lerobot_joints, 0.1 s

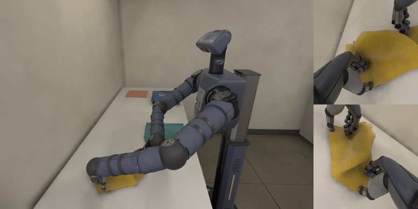R joints 60 -17 -94 71 26 -100 110, 454 173 823, 0 -1 -100, 93 -37 0, 33, tips 15 23 124, 21 71 125, 4 71 125, -12 72 122, -28 74 109. L joints 73 46 -96 62 125 -49 -70, 608 275 822, 0 0 -100, -38 93 0, 34, tips 15 -23 124, 21 -71 126, 4 -71 125, -13 -72 122, -28 -74 109. Torso joints 708. Base. Camera 355 900 1487, 0 -93 -38, -100 0 0
{"right_j1.pos": 59.6, "right_j2.pos": -17.0, "right_j3.pos": -94.1, "right_j4.pos": 71.4, "right_j5.pos": 26.5, "right_j6.pos": -100.1, "right_j7.pos": 110.5, "right_grip.pos": 35, "right_thumb_x.pos": 15.2, "right_thumb_y.pos": 22.7, "right_thumb_z.pos": 124.0, "right_index_x.pos": 20.7, "right_index_y.pos": 70.8, "right_index_z.pos": 125.1, "right_middle_x.pos": 3.9, "right_middle_y.pos": 71.3, "right_middle_z.pos": 125.2, "right_ring_x.pos": -12.5, "right_ring_y.pos": 71.6, "right_ring_z.pos": 121.9, "right_little_x.pos": -27.8, "right_little_y.pos": 73.9, "right_little_z.pos": 109.4, "left_j1.pos": 72.9, "left_j2.pos": 45.6, "left_j3.pos": -96.4, "left_j4.pos": 62.5, "left_j5.pos": 125.4, "left_j6.pos": -48.8, "left_j7.pos": -70.4, "left_grip.pos": 35, "left_thumb_x.pos": 15.2, "left_thumb_y.pos": -22.7, "left_thumb_z.pos": 124.3, "left_index_x.pos": 21.2, "left_index_y.pos": -71.4, "left_index_z.pos": 125.6, "left_middle_x.pos": 4.1, "left_middle_y.pos": -71.4, "left_middle_z.pos": 125.3, "left_ring_x.pos": -12.6, "left_ring_y.pos": -71.7, "left_ring_z.pos": 121.5, "left_little_x.pos": -27.8, "left_little_y.pos": -74.0, "left_little_z.pos": 109.2, "t1.pos": 708.3, "forward.pos": 0.0, "left.pos": 0.0, "turn_left.pos": 0.0}

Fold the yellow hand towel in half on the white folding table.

{"right_j1.pos": 59.3, "right_j2.pos": -17.0, "right_j3.pos": -94.3, "right_j4.pos": 70.9, "right_j5.pos": 26.3, "right_j6.pos": -99.7, "right_j7.pos": 110.4, "right_grip.pos": 35, "right_thumb_x.pos": 15.3, "right_thumb_y.pos": 22.4, "right_thumb_z.pos": 124.1, "right_index_x.pos": 20.7, "right_index_y.pos": 71.0, "right_index_z.pos": 125.1, "right_middle_x.pos": 3.9, "right_middle_y.pos": 71.2, "right_middle_z.pos": 125.2, "right_ring_x.pos": -12.5, "right_ring_y.pos": 71.5, "right_ring_z.pos": 122.0, "right_little_x.pos": -27.7, "right_little_y.pos": 73.7, "right_little_z.pos": 109.4, "left_j1.pos": 72.6, "left_j2.pos": 45.4, "left_j3.pos": -96.2, "left_j4.pos": 62.0, "left_j5.pos": 125.5, "left_j6.pos": -48.8, "left_j7.pos": -70.7, "left_grip.pos": 35, "left_thumb_x.pos": 15.3, "left_thumb_y.pos": -22.4, "left_thumb_z.pos": 124.3, "left_index_x.pos": 21.2, "left_index_y.pos": -71.5, "left_index_z.pos": 125.7, "left_middle_x.pos": 4.1, "left_middle_y.pos": -71.1, "left_middle_z.pos": 125.8, "left_ring_x.pos": -12.6, "left_ring_y.pos": -71.6, "left_ring_z.pos": 121.5, "left_little_x.pos": -27.8, "left_little_y.pos": -73.8, "left_little_z.pos": 109.2, "t1.pos": 708.2, "forward.pos": 0.0, "left.pos": 0.0, "turn_left.pos": 0.0}
